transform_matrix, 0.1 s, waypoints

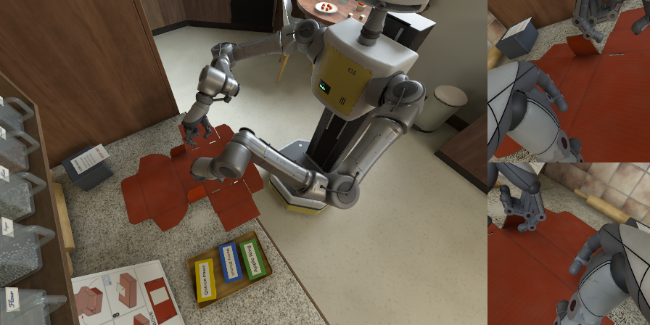R 703 -118 968, 10 24 -97, 97 18 14, 24, tips 15 23 122, 17 79 124, 7 47 81, -11 44 71. L 747 28 953, -5 -6 -100, -64 77 -1, 24, tips 15 -22 122, 17 -79 123, 6 -47 80, -11 -43 71. Base. Camera 845 402 1647, -29 -44 -85, -83 55 0
right matrix: -0.213 0.972 0.098 0.703 0.953 0.184 0.239 -0.118 0.214 0.144 -0.966 0.968; gripper: 0.024; thumb: 0.015 0.023 0.122; index: 0.017 0.079 0.124; middle: 0.007 0.047 0.081; ring: -0.011 0.044 0.071
left matrix: -0.770 -0.636 -0.050 0.747 -0.633 0.772 -0.057 0.028 0.075 -0.012 -0.997 0.953; gripper: 0.024; thumb: 0.015 -0.022 0.122; index: 0.017 -0.079 0.123; middle: 0.006 -0.047 0.080; ring: -0.011 -0.043 0.071
base: 0.000 0.000 0.000

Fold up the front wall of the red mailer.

right matrix: -0.168 0.916 0.364 0.603 0.970 0.087 0.227 -0.088 0.176 0.391 -0.903 0.968; index: 0.017 0.078 0.123; middle: 0.007 0.048 0.080
left matrix: -0.831 -0.555 -0.034 0.738 -0.554 0.832 -0.024 0.022 0.042 -0.001 -0.999 0.903; thumb: 0.016 -0.023 0.122; index: 0.017 -0.078 0.124; middle: 0.007 -0.047 0.080; ring: -0.011 -0.044 0.071
